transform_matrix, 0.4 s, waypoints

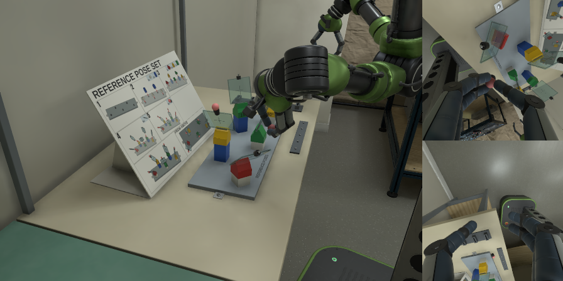R 397 -412 181, -4 10 -99, -99 -10 3, 54, tips 0 -36 145, 12 35 146, -12 35 146. L 267 349 194, 20 -43 -88, 92 -24 32, 5, tips 0 10 142, 12 -11 145, -12 -13 145. Base. Camera -48 1041 550, 51 -72 -47, -82 -57 0
right matrix: 0.098 -0.994 -0.043 0.397 -0.990 -0.102 0.095 -0.412 -0.099 0.033 -0.995 0.181; gripper: 0.054; thumb: 0.000 -0.036 0.145; index: 0.012 0.035 0.146; middle: -0.012 0.035 0.146
left matrix: 0.349 0.916 0.196 0.267 0.872 -0.241 -0.426 0.349 -0.343 0.320 -0.883 0.194; gripper: 0.005; thumb: 0.000 0.010 0.142; index: 0.012 -0.011 0.145; middle: -0.012 -0.013 0.145
base: 0.000 0.000 0.000

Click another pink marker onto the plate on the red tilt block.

right matrix: 0.098 -0.994 -0.044 0.397 -0.990 -0.102 0.094 -0.412 -0.098 0.034 -0.995 0.181; gripper: 0.055
left matrix: 0.028 0.837 0.546 0.244 0.891 0.226 -0.393 0.407 -0.453 0.498 -0.740 0.175; gripper: 0.000; thumb: 0.000 -0.012 0.130; index: 0.012 0.009 0.135; middle: -0.012 0.009 0.135
base: 0.000 0.000 -0.001
